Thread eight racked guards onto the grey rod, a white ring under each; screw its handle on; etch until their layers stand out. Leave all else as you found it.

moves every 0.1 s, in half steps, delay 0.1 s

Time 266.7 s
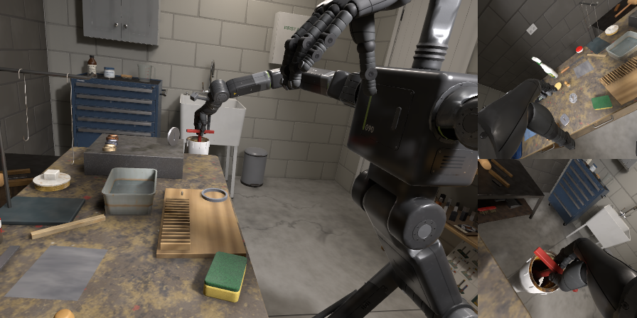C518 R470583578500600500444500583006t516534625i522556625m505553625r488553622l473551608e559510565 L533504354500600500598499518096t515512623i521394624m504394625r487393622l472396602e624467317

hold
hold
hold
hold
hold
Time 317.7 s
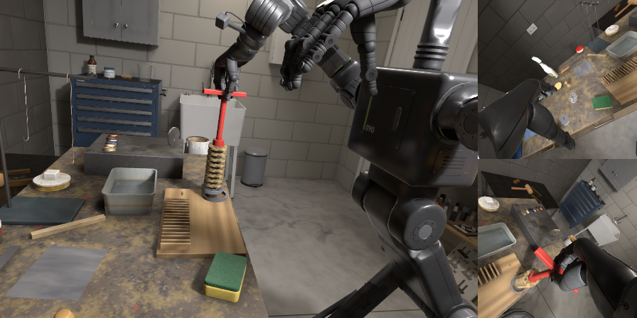C518 R495524457501600501439500579006t515534625i521557625m504554626r488553622l473551608e537462510 L533504353500600501598499518096t515512623i521394624m504394625r487393622l472396602e624467317

R504492501
R504496501
R506502501
R508504499
R513502493
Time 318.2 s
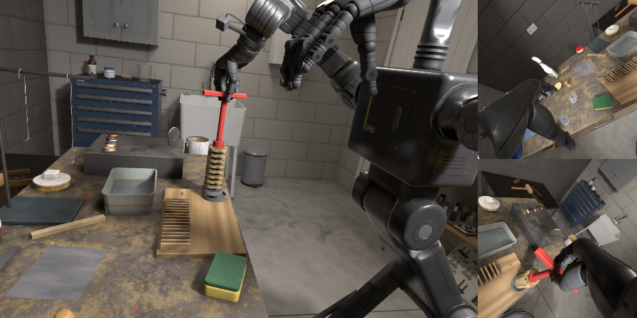C518 R496526457501600501439500579006t515534625i521557625m504554626r488553622l473551608e537462510 L533504353500600501598499518096t515512623i521394624m504394625r487393622l472396602e624467317

R518496488
R523494483
R525494483
R523494483
R520494486
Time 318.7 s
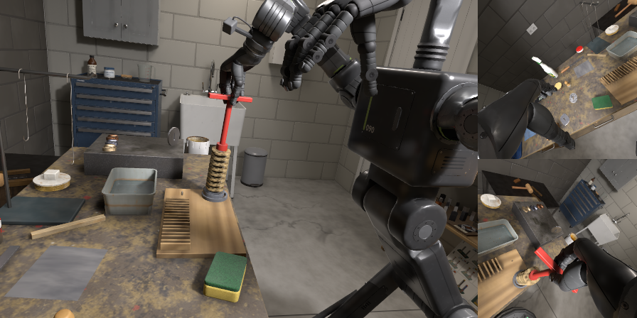C518 R500527453500600501439500579006t515534625i521557625m504554626r488553622l473551608e537462507 L533504353500600501598499518096t515512623i521394624m504394625r487393622l472396602e624467317

R511494496
R501494506
R490496514
R485496517
R481496518
